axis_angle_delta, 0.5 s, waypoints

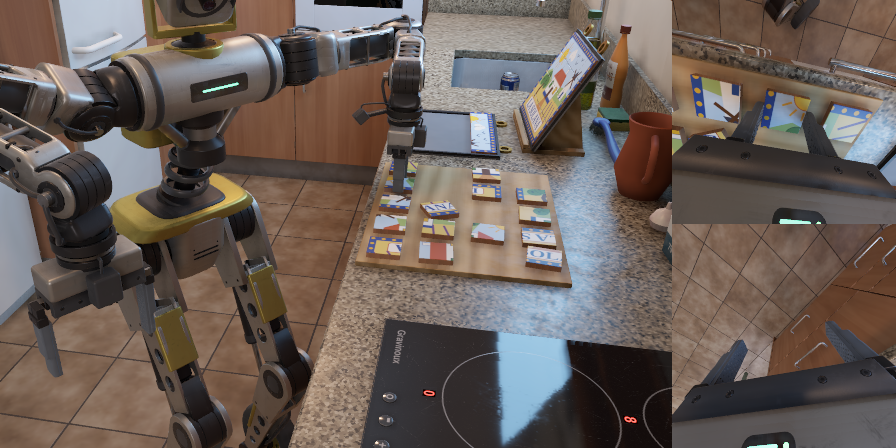R 410 -397 72, 0 0 -100, 0 100 0, 110. L 271 307 28, 0 0 -100, -57 82 0, 55. Base. Camera 1072 -652 584, -63 62 -47, 69 72 1

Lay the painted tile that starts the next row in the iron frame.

left position: -0.5 1.1 2.4; rotation: 0.00 -0.01 1.00 4.6; gripper: 4.9
